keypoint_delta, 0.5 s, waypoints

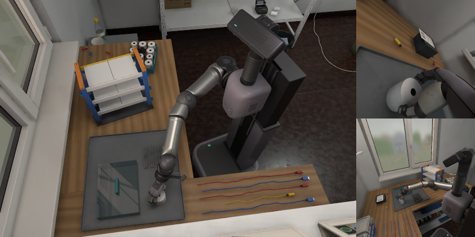R -90 1149 325, 0 100 0, -57 0 -82, 53, tips 13 6 104, 20 73 105, 5 72 105, -8 34 53. Base. Camera 1207, 0 84 54, 100 0 0

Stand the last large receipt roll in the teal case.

R500445499492500488508500512t500517499i499490499m500489498r500500496
